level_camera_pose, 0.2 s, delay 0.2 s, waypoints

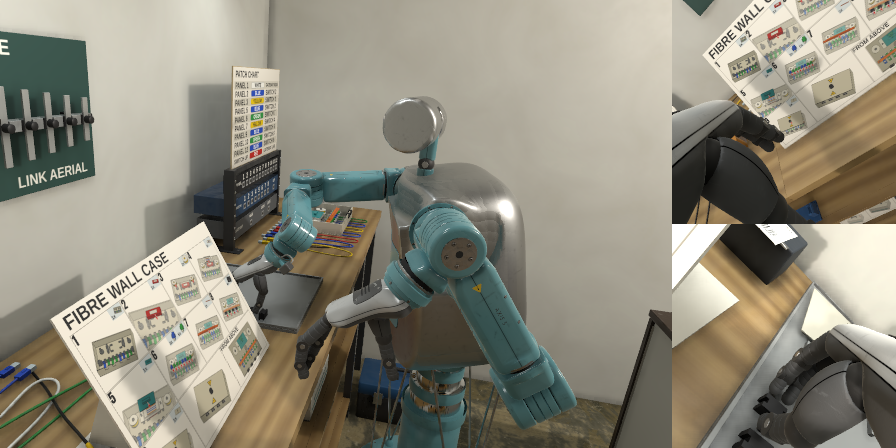R -164 543 1013, 0 100 0, -98 0 17, 21, tips 16 29 124, 22 64 126, 4 65 126. L 48 375 549, 0 100 0, 100 0 -3, 96, tips 15 12 123, 21 -106 124, 4 -106 125. Base. Camera 574, 2 30 95, 100 -8 0
R459636503500600500402500517021t500500500i500500500m500500500 L512594387500600500600500497096t500500500i500500500m500500500 B500500500

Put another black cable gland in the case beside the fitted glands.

R459636503499600500402499518014t499503500i500495500m500495500
